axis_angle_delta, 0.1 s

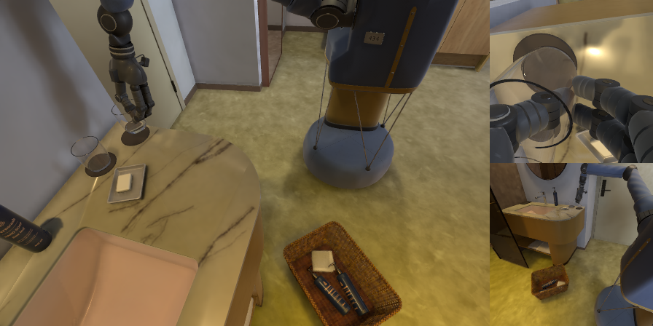R 750 -756 938, 24 -12 -96, 22 97 -7, 0, tips 0 -8 176, 15 8 177, -15 9 177. Camera 1226 -222 1436, -57 -24 -79, -27 96 -10

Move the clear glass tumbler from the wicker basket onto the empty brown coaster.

position: 0.3 -1.4 -0.3; rotation: -0.96 -0.22 -0.17 0.7; thumb: 0.0 2.2 -1.3; index: 0.0 -1.8 -0.8; middle: 0.0 -1.8 -0.9
